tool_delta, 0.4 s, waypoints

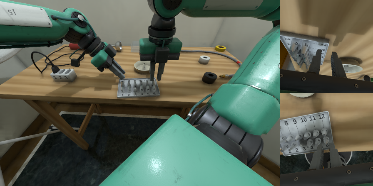R 55 216 299, 0 100 0, 100 0 7, 14. L -75 248 362, 57 82 4, -7 0 100, 22. Camera 284, 0 71 71, 100 0 0

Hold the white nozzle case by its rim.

R500500500 L509500512500500500500
